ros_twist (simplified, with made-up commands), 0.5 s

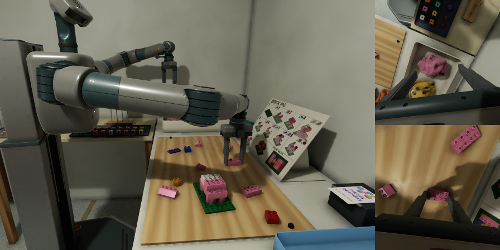R 702 -198 28, 0 0 -100, 100 -4 0, 62. L 539 480 291, 0 0 -100, -35 94 0, 128. Base. Camera 279 -931 429, 26 92 -28, 96 -27 2

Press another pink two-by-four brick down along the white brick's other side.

right_twist: {linear: {x: -0.021, y: -0.016, z: 0.097}, angular: {x: 0.00, y: 0.00, z: 0.00}}
right_gripper: {position: 0.050}
left_twist: {linear: {x: 0.000, y: 0.000, z: 0.000}, angular: {x: 0.00, y: 0.00, z: 0.00}}
left_gripper: {position: 0.128}
cmd_vel: {linear: {x: 0.000, y: 0.000}, angular: {z: 0.000}}
